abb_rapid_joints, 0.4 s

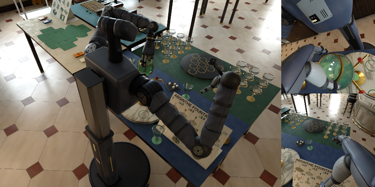R joints -2 69 60 119 107 -104 38, 330 -390 521, 0 50 -87, 100 0 0, 96, tips 15 -33 110, 21 126 110, 4 127 111, -13 127 107, -30 122 87. L joints 116 37 -105 112 146 -77 -82, 343 79 407, 0 0 -100, 84 54 0, 84, tips 16 2 125, 24 -97 126, 7 -97 125, -10 -41 58, -22 -41 52. Torso joints 776. Base. Camera -445 -698 1193, 50 52 -70, 73 -68 2
T_ROB_R: MoveAbsJ [-2.4,69.0,60.3,119.4,107.5,-104.1,37.6], vmax, fine, tool0;
T_ROB_R: g_MoveTo 96.0;
T_ROB_R: Set_thumb [15.4,-32.9,109.8];
T_ROB_R: Set_index [21.1,126.1,109.9];
T_ROB_R: Set_middle [3.9,126.7,111.2];
T_ROB_R: Set_ring [-12.6,127.4,107.5];
T_ROB_R: Set_little [-29.7,122.1,87.0];
T_ROB_L: MoveAbsJ [115.6,37.2,-104.8,112.0,145.8,-76.6,-82.4], vmax, fine, tool0;
T_ROB_L: g_MoveTo 84.2;
T_ROB_L: Set_thumb [16.4,1.9,124.8];
T_ROB_L: Set_index [23.7,-97.1,125.6];
T_ROB_L: Set_middle [6.5,-97.5,125.2];
T_ROB_L: Set_ring [-9.9,-40.7,57.6];
T_ROB_L: Set_little [-21.6,-40.5,52.2];
Set_torso [775.6];
Set_base [0.0,0.0,0.0];

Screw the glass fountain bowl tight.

T_ROB_R: MoveAbsJ [-2.4,68.8,60.4,119.5,107.4,-104.1,37.6], vmax, fine, tool0;
T_ROB_R: Set_thumb [14.8,-32.9,109.2];
T_ROB_R: Set_index [20.9,126.5,109.3];
T_ROB_R: Set_middle [3.9,126.4,111.5];
T_ROB_R: Set_ring [-12.6,127.6,107.4];
T_ROB_R: Set_little [-29.5,122.3,87.0];
T_ROB_L: MoveAbsJ [112.0,22.8,-100.4,104.8,142.0,-100.5,-115.5], vmax, fine, tool0;
T_ROB_L: g_MoveTo 69.2;
T_ROB_L: Set_thumb [15.8,-15.3,126.1];
T_ROB_L: Set_index [23.5,-89.8,127.1];
T_ROB_L: Set_middle [6.4,-90.2,125.5];
T_ROB_L: Set_ring [-9.9,-41.2,57.0];
T_ROB_L: Set_little [-21.6,-41.4,51.3];
Set_torso [776.6];
Set_base [0.1,0.0,0.0];
